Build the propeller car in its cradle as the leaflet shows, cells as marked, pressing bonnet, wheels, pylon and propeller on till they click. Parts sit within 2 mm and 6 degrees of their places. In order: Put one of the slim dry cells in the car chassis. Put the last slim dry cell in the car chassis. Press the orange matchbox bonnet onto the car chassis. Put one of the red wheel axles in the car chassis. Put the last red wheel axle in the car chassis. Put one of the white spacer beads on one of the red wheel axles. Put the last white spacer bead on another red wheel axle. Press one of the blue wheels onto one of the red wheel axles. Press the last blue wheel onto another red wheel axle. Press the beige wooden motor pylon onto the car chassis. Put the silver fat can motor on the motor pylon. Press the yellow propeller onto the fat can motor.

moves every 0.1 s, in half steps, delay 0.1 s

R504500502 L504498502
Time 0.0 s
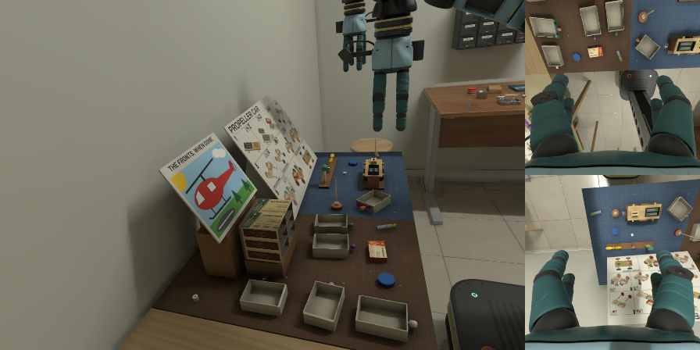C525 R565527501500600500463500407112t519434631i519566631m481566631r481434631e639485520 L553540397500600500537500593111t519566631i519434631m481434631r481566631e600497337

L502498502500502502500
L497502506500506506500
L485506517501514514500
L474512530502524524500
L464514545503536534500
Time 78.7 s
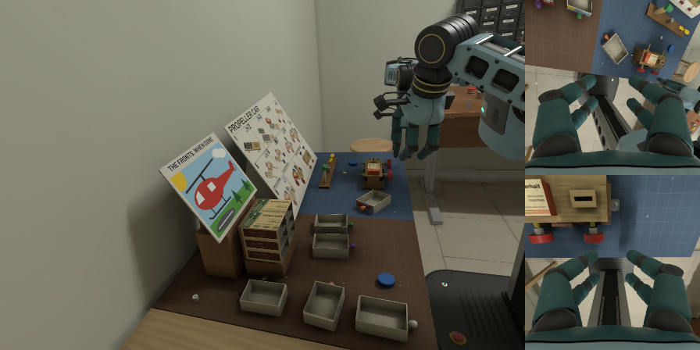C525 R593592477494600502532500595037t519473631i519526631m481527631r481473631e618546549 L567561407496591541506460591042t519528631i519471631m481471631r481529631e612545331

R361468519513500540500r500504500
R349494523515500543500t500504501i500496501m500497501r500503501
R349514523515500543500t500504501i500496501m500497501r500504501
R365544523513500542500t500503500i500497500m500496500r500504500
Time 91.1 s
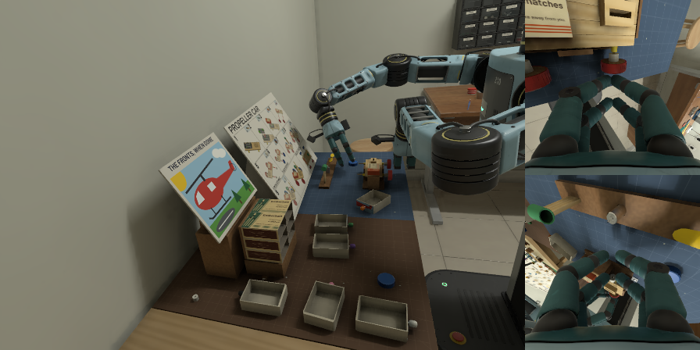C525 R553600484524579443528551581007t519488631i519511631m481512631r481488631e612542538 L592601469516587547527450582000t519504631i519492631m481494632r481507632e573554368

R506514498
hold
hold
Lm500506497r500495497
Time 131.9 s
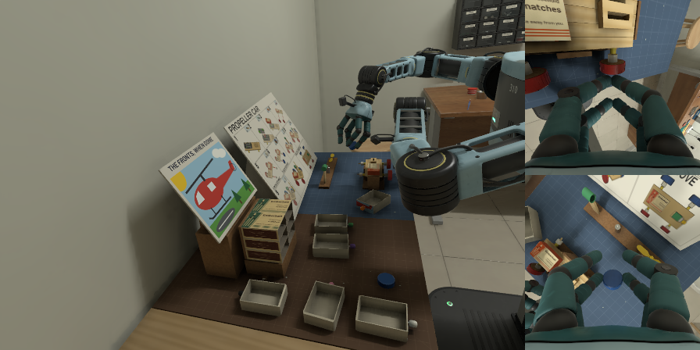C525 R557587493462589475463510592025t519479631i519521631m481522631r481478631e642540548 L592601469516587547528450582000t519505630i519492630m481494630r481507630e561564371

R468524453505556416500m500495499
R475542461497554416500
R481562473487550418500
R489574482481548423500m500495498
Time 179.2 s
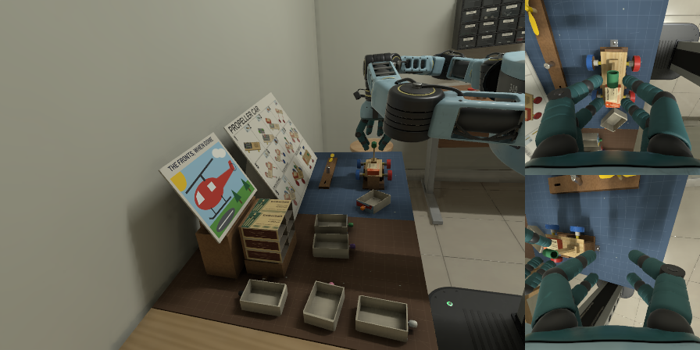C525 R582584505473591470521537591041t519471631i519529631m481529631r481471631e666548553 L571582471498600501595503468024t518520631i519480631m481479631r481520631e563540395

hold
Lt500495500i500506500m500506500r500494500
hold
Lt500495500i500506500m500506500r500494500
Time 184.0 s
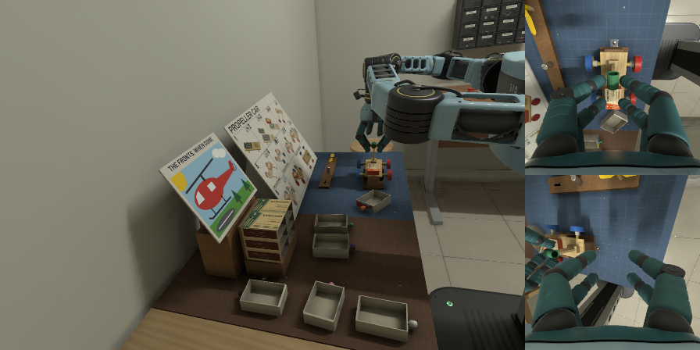C525 R582584505473591470521537591041t519471631i519529631m481529631r481471631e666548553 L571584471498600501595502468016t518516631i519484631m481484631r481516631e563541395

Lt500498499i500503499m500503499r500497499
Lt500497499i500504499m500503499r500497499
L502498498
L502496498
L502494498
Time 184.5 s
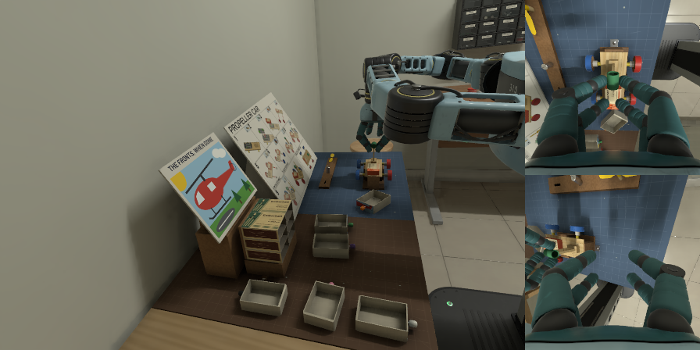C525 R582584505473591470521537591041t519471631i519529631m481529631r481471631e666548553 L571584471498600501595502468012t518515630i519486631m481488629r481512629e563541395

Lm500501500r500499500
hold
hold
L502500498
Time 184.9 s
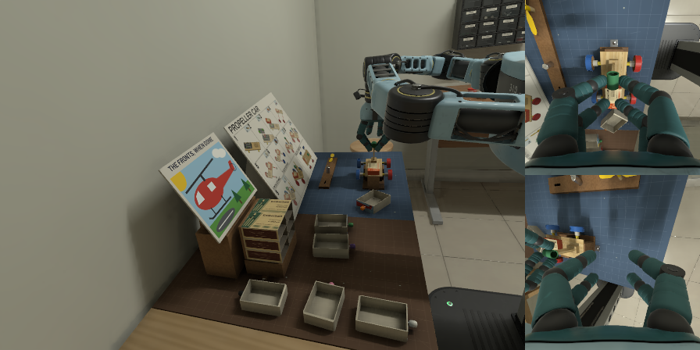C525 R582584505473591470521537591041t519471631i519529631m481529631r481471631e666548553 L571584471498600501595502468012t518515630i519486631m481489629r481511629e563540395

L502504498t500498500
Lt500499500i500501500
Lt500501500i500499500m500499500r500501500
Lt500503500i500497500m500496500r500504500
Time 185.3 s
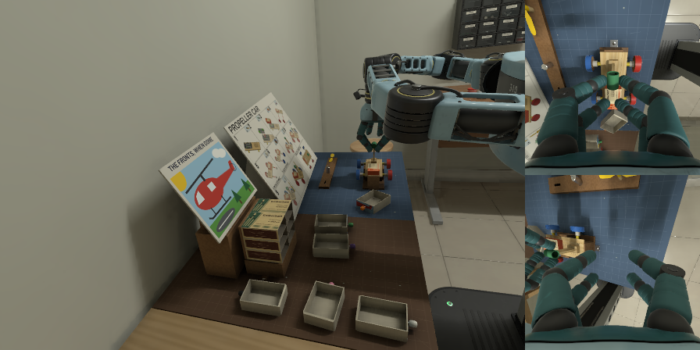C525 R582584505473591470521537591041t519471631i519529631m481529631r481471631e666548553 L571584471498600501595502468013t518515631i519486631m481489629r481511629e563541395

Lt500504500i500496500m500495500r500505500
Li500496500m500495500r500505500
Lt500502500i500497500m500495501r500505501
Lt500502500i500498500m500496501r500504501
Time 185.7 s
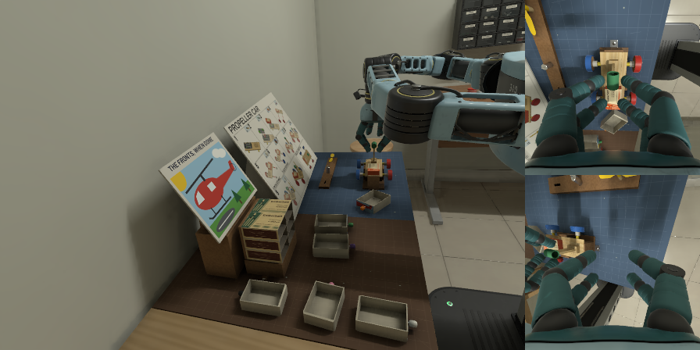C525 R582584505473591470521537591041t519471631i519529631m481529631r481471631e666548553 L571585471498600501595502468021t518519631i519482631m481484630r481516629e563541395

Li500498500m500497501r500504501
Lm500497501
hold
hold
R471502485504496504500t500505500i500495500m500490500r500505500 L502482498
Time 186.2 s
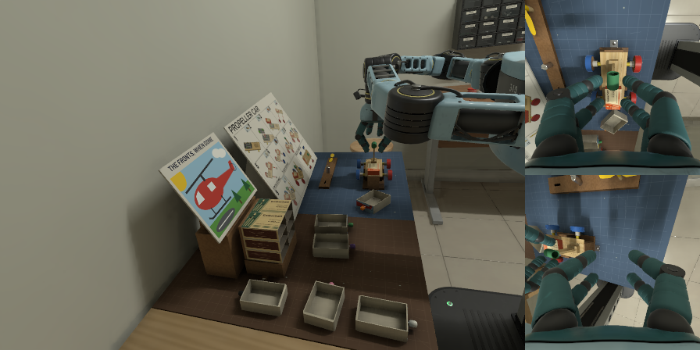C525 R582584505473591470521537591041t519471631i519529631m481529631r481471631e666548553 L571585471498600501595502468025t518520631i519479631m481480631r481520631e563541395

R437506470510492510500e430498496 L502466496e502492502
R398512451523480525500t500506500i500495500m500495500r500505500 L498462486504500502500e498486488
R374514440533468541500t500506500i500495500m500496500r500505500 L491468470508500502500
R364516434540454559500i500495500m500498500r500505500 L478482431520500501500
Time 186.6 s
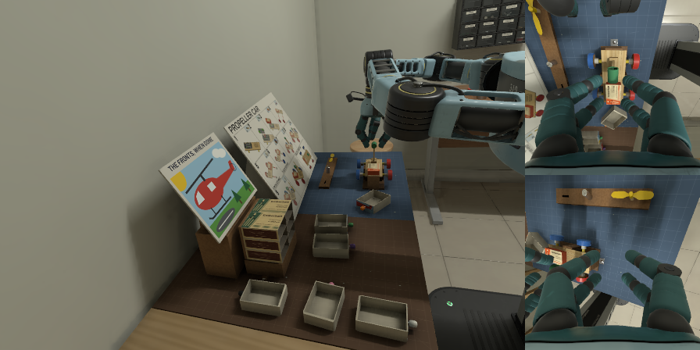C525 R571586500468591474512531594031t519477631i519524631m481521631r481476631e656548552 L570580470497600502595503468025t518520631i519479631m481480631r481520631e563539395

R362518433538448569500t500502499i500497499m500497499r500503499 L464496389532502501500
R366524434532446569500t500506498i500491497m500490497r500509497 L455512359542502501500
R376532438524450563500t500501500i500498500m500499500r500502500 L453522347546504500500
R406538455516464548500t500499501i500500501m500502501 L455526349542504501500
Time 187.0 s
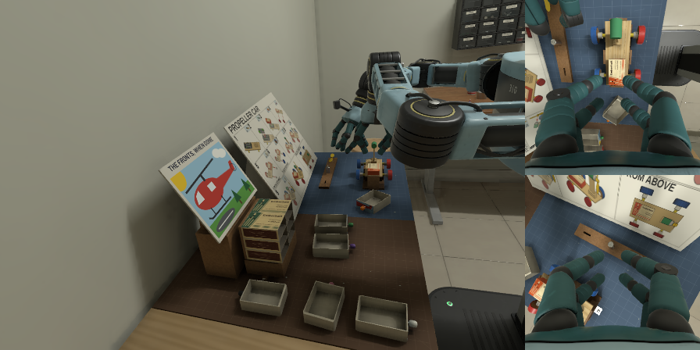C525 R547590489444580479477510597018t519483630i519517630m481515630r481482630e640551548 L564579453496598521594511468025t518520631i519479631m481480631r481520631e559543373

R443540474507480530500 L459528361536504501500
R476530489503490516500 L468522391524504499500
L479516423512502500500
L489510458
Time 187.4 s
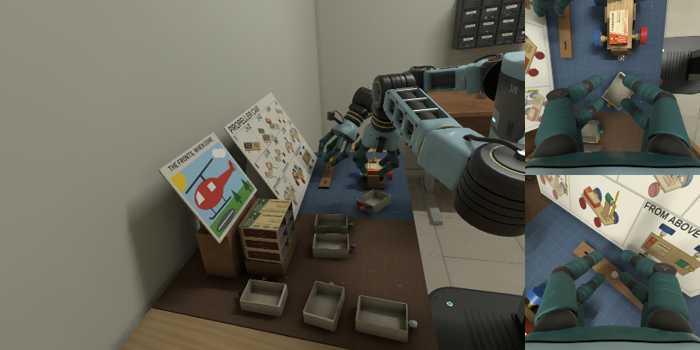C525 R537595485435571474464500593022t519481631i519519631m481519631r481481631e635556545 L558583432496591540593518469025t518520631i519479631m481480631r481520631e568551339

hold
hold
hold
L502498498
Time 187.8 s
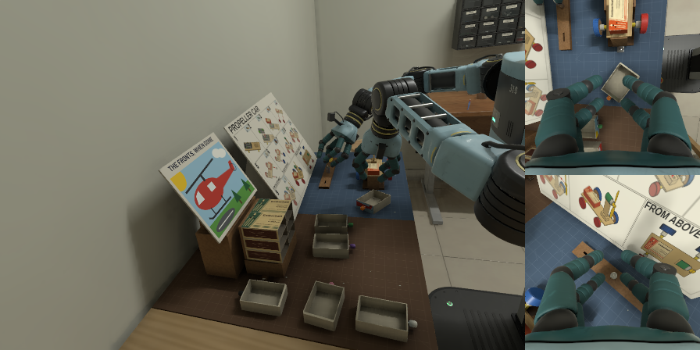C525 R537596485434571474463500593022t519481631i519519631m481519631r481481631e635556545 L557584429496591541593518469025t518520631i519479631m481480631r481520631e572552333

hold
hold
hold
R502498502 L502500502
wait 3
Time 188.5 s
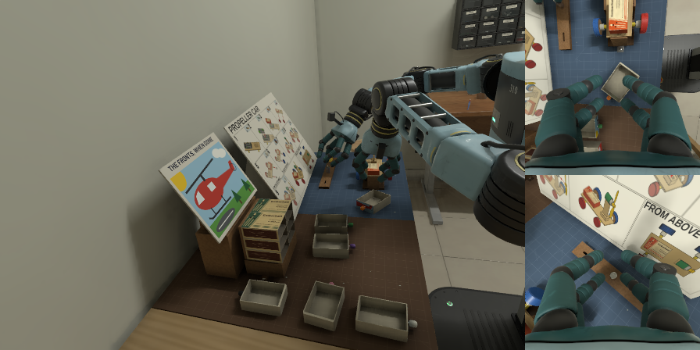C525 R537596485434571474463500593022t519481631i519519631m481519631r481481631e635556545 L557584429496591541593517469025t518520631i519479631m481480631r481520631e571552333

hold
R498506498
R494514496
R492518496
R494520498
R498516500
